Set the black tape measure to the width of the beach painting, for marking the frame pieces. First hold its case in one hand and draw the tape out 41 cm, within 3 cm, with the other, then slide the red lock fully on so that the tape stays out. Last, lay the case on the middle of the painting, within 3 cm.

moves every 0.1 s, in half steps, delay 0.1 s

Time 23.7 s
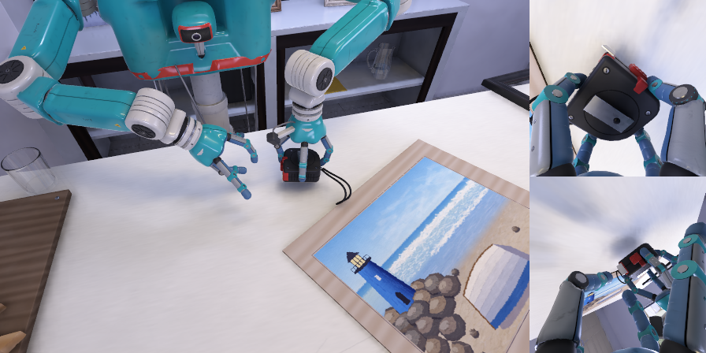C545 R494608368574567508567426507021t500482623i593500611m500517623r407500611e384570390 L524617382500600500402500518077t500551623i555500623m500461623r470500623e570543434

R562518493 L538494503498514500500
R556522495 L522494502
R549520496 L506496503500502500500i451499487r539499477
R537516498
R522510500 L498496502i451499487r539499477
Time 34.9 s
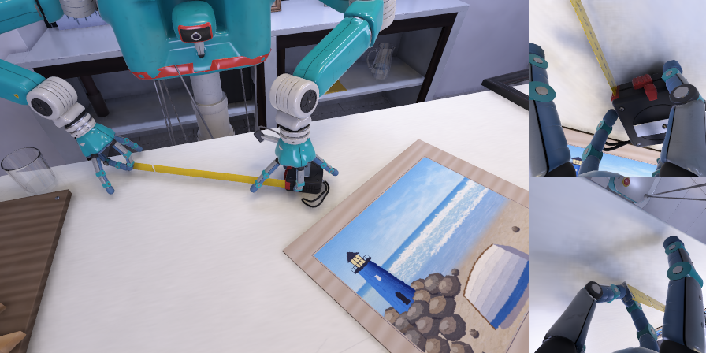C545 R412627389540591493590459485000t500504617i575500622m500512620r425500622e327549413 L517624370503599490478510597069t500574622i596500609m500492624r405500610e560548428

Lt500477503i498500502m500513491r500500499
Lt500465502i495500504m500525478r502500502
Lt500458498m500535463r505500504
Lt500465496i495500504m500531468r505500504
Lt500467493i495500504m500532476r505500504
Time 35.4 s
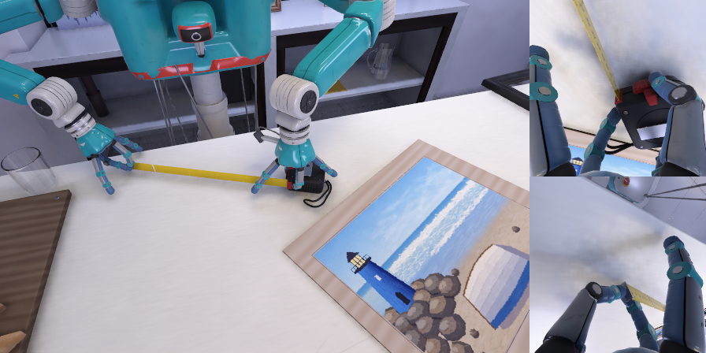C545 R412627389540591493590459485000t500504617i575500622m500512621r425500622e327549413 L516624369502599490478510597038t500553624i592500612m500503617r408500612e560548428

Li495500504m500532478r505500504
Li494500504m500534475
Li494500504m500536467
Rt500511490m500470475 Lt500471495m500534468
Rt500505496m500485491 Lt500486499i500500501m500517487r501500500
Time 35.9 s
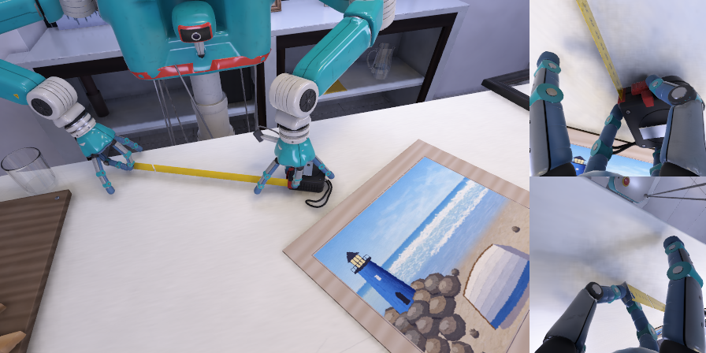C545 R412627389541591493590459485000t500504617i575500622m500512621r425500622e327549413 L516623369502599489478511597036t500553624i585500617m500504623r414500617e560548428

Rt500499500m500500501 Lt500499500i503500498m500498499r499500500
Rt500498500m500502500 Lt500501500m500496498
Rt500497500m500502499 Lt500501500m500494498r499500500
Rt500496500m500502498 Lt500502500m500494499
Rt500483503i508500496m500509500r492500496 Lt500508500i504500497m500481501r496500497
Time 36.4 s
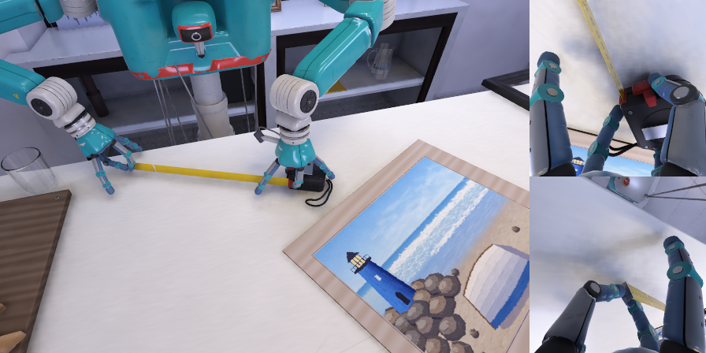C545 R412627389540591493590459485000t500502617i575500622m500516622r425500622e327549413 L517624369503599490478511597041t500556623i586500616m500502621r413500616e560548428

Rt500481505i513500493m500511501r487500493 Lt500517499i507500495m500466503r495500496
Rt500483505i516500490m500510502r484500490 Lt500518499i507500494m500452503r492500494
Rt500490503i513500491m500503501r487500491 Lt500508500i506500495m500457502r495500496
Ri509500493m500497501r491500493 Lt500502500
Rt500497501i506500495m500495501r494500495 Li503500498m500485499r497500497
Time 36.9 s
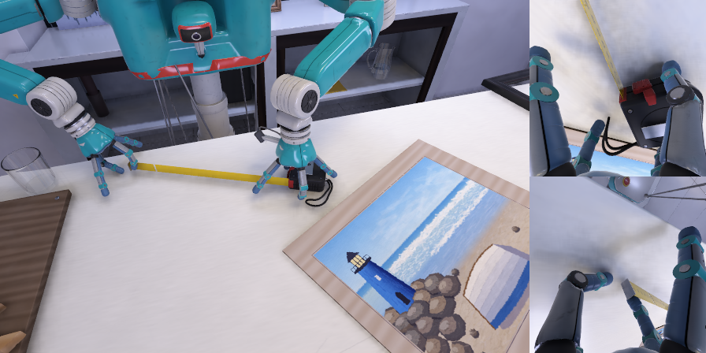C545 R412627389540591493590459485031t500481622i590500614m500527623r410500614e327549413 L517624369503599490478510597102t500575623i593500611m500459625r409500613e560548428

Lt500499500m500494499
Lt500498500
Lt500496500r497500497
Rt500498501 Lt500494500
Lt500493500
Lt500493500
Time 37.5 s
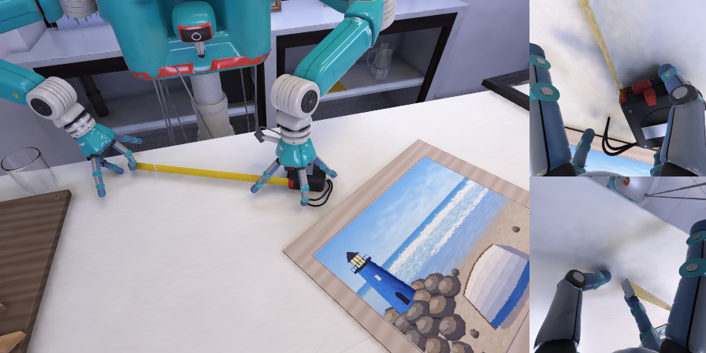C545 R412627389540591493590459485029t500480623i596500609m500522624r404500609e327549413 L517624369503599490478510597110t500568623i596500609m500445623r410500614e560548428

Rt500497501 Lt500494500
Lt500494500
Lt500494500
Lt500495500
hold
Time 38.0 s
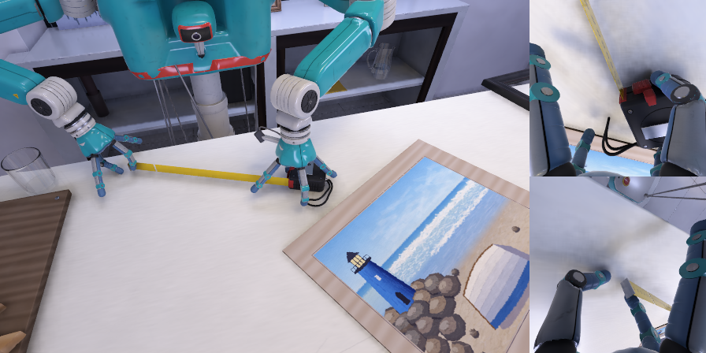C545 R412626389540591493590459485029t500479623i596500609m500522624r404500609e327549413 L517624369503599490478510597101t500558623i596500609m500445623r410500614e560548428

Rt500497501
Rt500496501 Lt500498500
hold
Lt500497500
L501488504
R498498500 L501476508498500500500
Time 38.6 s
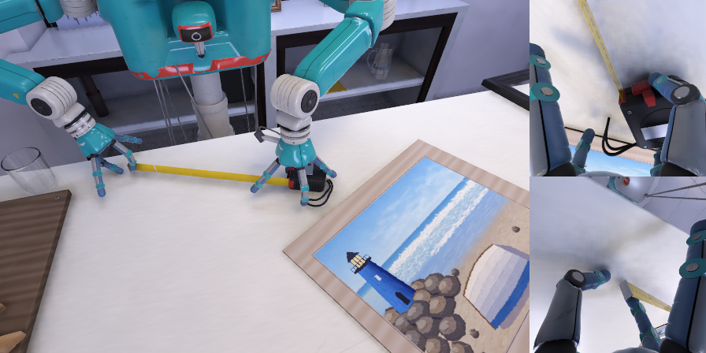C545 R412626389540591493590459485029t500479623i596500609m500522624r404500609e327548413 L517624370503599490478510597098t500556623i596500609m500445623r410500614e560548428

R495496491t500496501 L500464512496502499500
R496492479 L501458518496506499500
R496476477 L508466526494514499500t500501500
R497456483t500500501 L514478535490522498500
R498440489t500502500 L517488540488528500500
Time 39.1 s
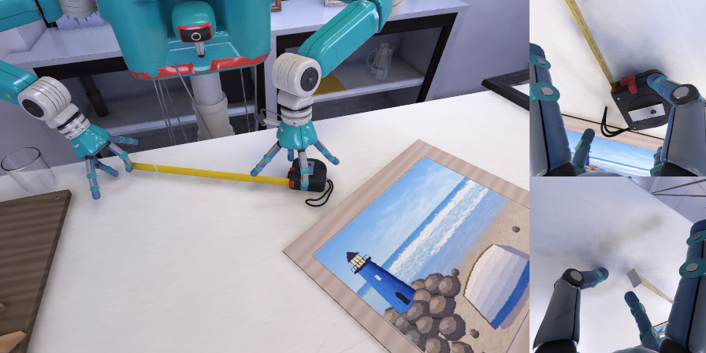C545 R411623385541591493590459485033t500475624i596500609m500522624r404500609e327547413 L518616374502599485485515598097t500555623i596500609m500445623r410500614e565543431

R499432496t500503499 L520492538488532500500
R500424500 L523498530490532500500
R501416504 L526500525490530500500
R501406508500500502500 L521500518492524501500
R502398513 L516500511494518501500
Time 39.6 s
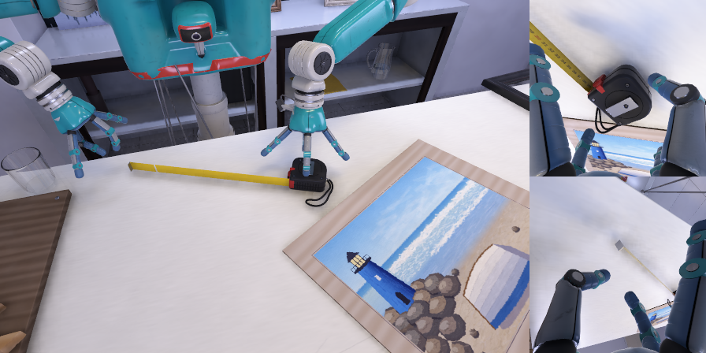C545 R411604384541591493590459485030t500478623i596500609m500522624r404500609e325537415 L524615382497597474512526596098t500555623i596500609m500445623r410500614e577540440

R502412511 L509500506496510501500
R503438509
R501466504
R500486502
hold
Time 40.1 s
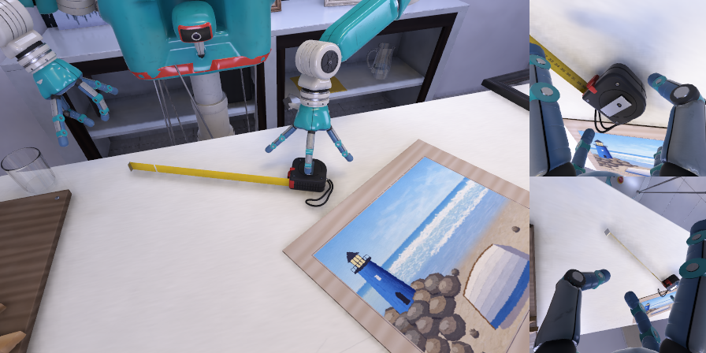C545 R412587386540591493590459485030t500478623i596500609m500522624r404500609e324529419 L526615383495596472518528594098t500555623i596500609m500445623r410500614e580540443

hold
Lt500501500m500499500r493500494
Lt500504501i496500504m500496501r497500498
Lt500510501i488500509m500490501r506500504
Lt500514500i481500512m500486500r516500509
Lt500512499i481500511m500487499r518500510
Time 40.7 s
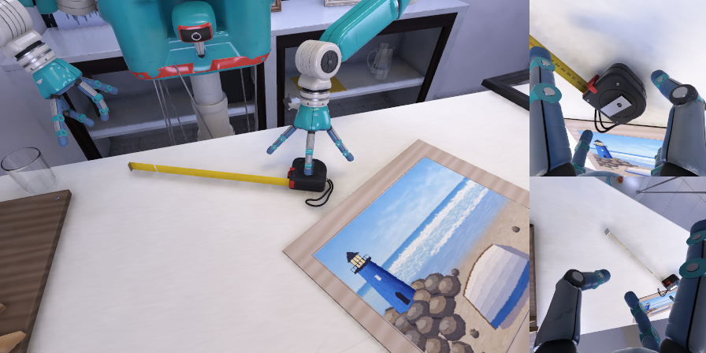C545 R412587386540591493590459485030t500478623i596500609m500522624r404500609e324529419 L526615383495596472518528594106t500560624i592500612m500440624r409500613e580540443

Lt500508499i486500507r512500506
Lr505500501
Lr500500499
Lr497500497
L500498502t500493500i494500500m500506500r502500497
